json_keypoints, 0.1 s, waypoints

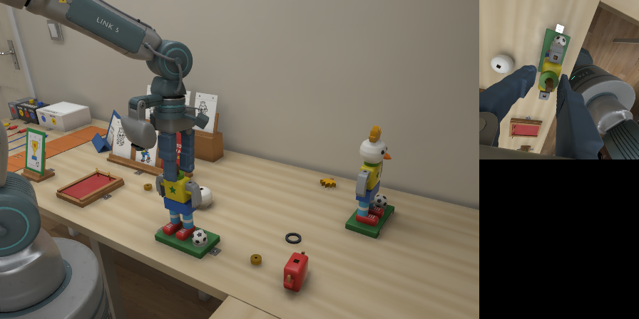R 355 53 939, -10 -7 -99, -78 -61 12, 40. Camera 258 -709 1329, 29 86 -43, 94 -33 -3
{"arm": {"points": [367.2, 61.1, 1058.5, 379.0, 71.5, 935.8, 332.0, 34.9, 942.8]}}

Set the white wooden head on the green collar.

{"arm": {"points": [365.7, 64.1, 1092.3, 382.4, 74.3, 970.2, 332.4, 41.6, 975.3]}}
